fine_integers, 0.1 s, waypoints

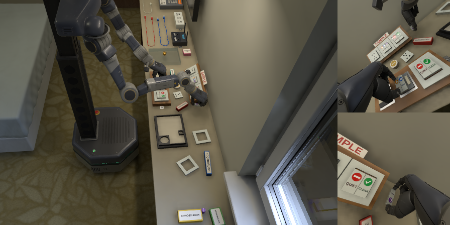R 620 -256 54, 0 1 -100, 99 -17 -1, 29, tips 15 17 124, 15 76 125, 6 45 63, -10 42 56, -22 42 51. L 403 -52 63, 0 0 -100, -100 0 0, 14, tips 15 -26 125, 15 -68 126, 6 -44 74, -10 -40 66, -21 -39 60. Base. Camera 255 -1356 1327, 11 63 -77, 99 -10 6
62021,-25588,5355,-23961,-20168,-42,2857,1516,1681,12433,1529,7621,12536,632,4454,6273,-1041,4209,5626,-2194,4211,5093,40285,-5153,6318,-22181,22223,-59,1424,1476,-2630,12451,1520,-6753,12556,620,-4354,7404,-973,-4021,6579,-2146,-3880,5966,0,0,0

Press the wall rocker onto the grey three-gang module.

62044,-25555,5375,-23852,-20342,46,1433,1624,3384,12202,1683,5793,12205,634,4463,6275,-1063,4229,5617,-2122,4131,5134,40193,-5075,6173,-22249,22236,-59,1302,1504,-2579,12404,1495,-6768,12522,614,-4375,7335,-977,-4017,6587,-2096,-3881,5950,-1,1,0
